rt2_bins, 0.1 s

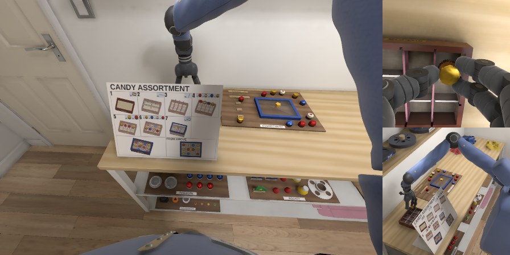R 811 98 73, 1 -8 -100, 9 -99 8, 16, tips 0 -19 176, 15 20 178, -15 19 177. Base. Camera 135 7 553, 66 8 -75, 11 -99 0

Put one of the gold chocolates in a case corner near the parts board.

0 128 128 128 127 128 127 252 128 128 128 128 128 128 128 128 128 128 128 128
